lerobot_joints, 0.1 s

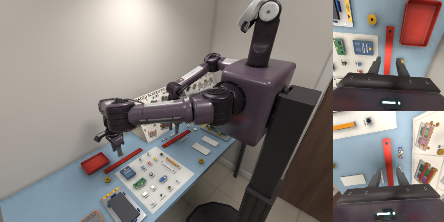R joints 90 7 -113 85 -67 1 -97, 449 11 91, 0 0 -100, 100 -6 0, 43. L joints 85 50 -106 72 -70 3 22, 539 367 92, 0 0 -100, 100 -1 0, 44. Torso joints 845. Base. Camera -162 681 774, 61 -61 -51, -71 -70 -1
{"right_j1.pos": 89.7, "right_j2.pos": 6.7, "right_j3.pos": -113.0, "right_j4.pos": 85.4, "right_j5.pos": -66.9, "right_j6.pos": 1.2, "right_j7.pos": -97.2, "right_grip.pos": 39, "left_j1.pos": 84.8, "left_j2.pos": 50.4, "left_j3.pos": -105.7, "left_j4.pos": 71.6, "left_j5.pos": -70.0, "left_j6.pos": 3.1, "left_j7.pos": 21.8, "left_grip.pos": 40, "t1.pos": 845.3, "forward.pos": 0.0, "left.pos": 0.0, "turn_left.pos": 0.0}

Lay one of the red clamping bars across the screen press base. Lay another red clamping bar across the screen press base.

{"right_j1.pos": 89.7, "right_j2.pos": 6.5, "right_j3.pos": -113.0, "right_j4.pos": 85.3, "right_j5.pos": -66.9, "right_j6.pos": 1.3, "right_j7.pos": -97.2, "right_grip.pos": 39, "left_j1.pos": 84.8, "left_j2.pos": 50.4, "left_j3.pos": -105.7, "left_j4.pos": 71.5, "left_j5.pos": -70.0, "left_j6.pos": 3.1, "left_j7.pos": 21.7, "left_grip.pos": 40, "t1.pos": 845.3, "forward.pos": 0.0, "left.pos": 0.0, "turn_left.pos": 0.0}
